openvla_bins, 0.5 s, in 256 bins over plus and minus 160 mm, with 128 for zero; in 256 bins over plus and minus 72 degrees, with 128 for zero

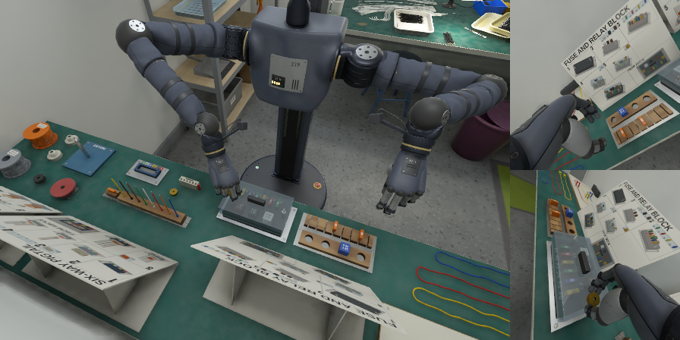R -73 65 846, 1 62 79, 45 70 -56, 22, tips 15 27 125, 24 63 126, 7 65 126, -10 40 66, -22 39 60. L 328 72 679, 2 62 79, 37 -73 57, 34, tips 15 -22 124, 24 -71 126, 6 -71 125, -10 -41 66, -21 -39 59. Base. Camera 796, -2 -62 -79

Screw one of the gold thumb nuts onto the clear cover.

128 130 127 129 170 181 3 131 157 114 126 113 123 127 111 120 128 128 124 129 128 125 128 128 128 128 128 128 93 128 128 128 128 128 128 128 128 128 128 128 128 128 128 128 128 128 128
